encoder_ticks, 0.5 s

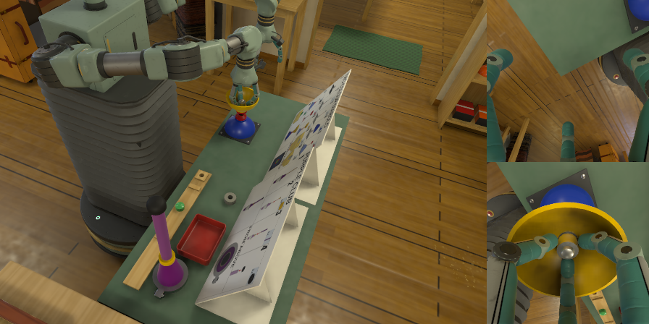R joints 103 -10 -103 74 -102 94 -75, 467 142 141, 0 -1 -100, 61 -80 1, 29, tips 0 -22 147, 19 11 146, -20 11 147. L joints 113 62 -108 107 -114 109 -82, 454 358 190, 0 0 -100, 0 -100 0, 133, tips 0 75 147, 64 -37 147, -65 -37 146. Torso joints 290. Base. Camera 810 -808 915, -21 64 -74, 92 38 7
3215,1936,871,2889,883,3122,1195,29,0,-22,147,19,11,146,-20,11,147,3338,2751,821,3262,751,3287,1119,133,0,75,147,64,-37,147,-65,-37,146,290,0,0,2048

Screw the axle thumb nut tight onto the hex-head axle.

3237,1930,838,2886,932,3089,497,29,0,-22,147,20,11,146,-20,11,147,3338,2751,821,3262,751,3287,1118,133,0,75,147,64,-38,146,-65,-37,147,290,0,0,2048
